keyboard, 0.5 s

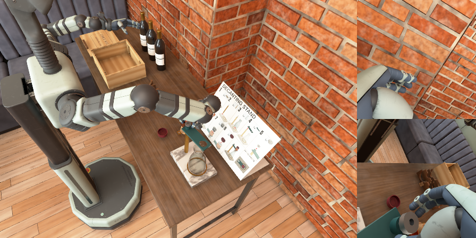R 50 842 650, 3 100 -1, -81 3 58, 38, tips 13 14 104, 20 65 105, 5 65 105, -8 34 55. L -242 691 1176, 81 18 -56, -57 2 -82, 81, tips 13 10 103, 18 -89 104, 3 -89 105, -11 -90 102. Base. Camera 1112, 1 78 63, 100 -1 0

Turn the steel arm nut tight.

R> a1 s3 k1 q57 j1
